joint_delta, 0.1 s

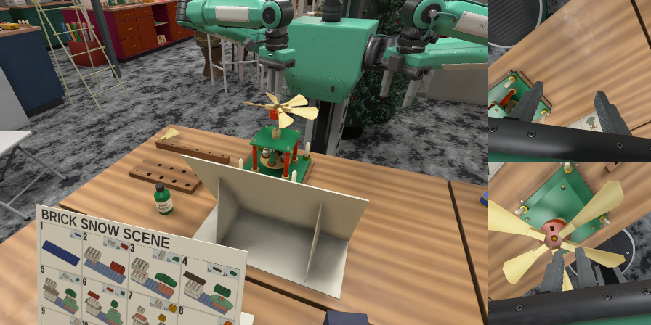R joints 114 24 -92 106 -67 90 103, 485 -20 302, 2 3 -100, -35 -94 -3, 17. L joints 123 68 -95 126 115 -103 23, 412 312 312, 0 0 -100, 61 80 0, 70. Torso joints 520. Base. Camera 1243 337 606, -69 -44 -57, -52 85 -3

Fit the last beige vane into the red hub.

R504581504515504533419511 L500500500499500500500500 B500500500
